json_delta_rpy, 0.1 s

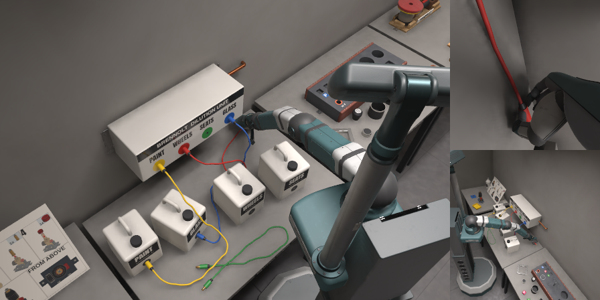R 790 96 3, 33 -37 -87, 74 67 0, 4, tips 19 33 107, 18 59 108, 7 43 67. Base. Camera -396 564 1469, 58 -18 -79, -30 -95 0

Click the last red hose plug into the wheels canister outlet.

{"arm": {"position": {"x": -0.3, "y": -0.8, "z": 3.4}, "grip": 0.00, "middle": {"middle_x": 0.0, "middle_y": 0.0, "middle_z": -1.8}}}
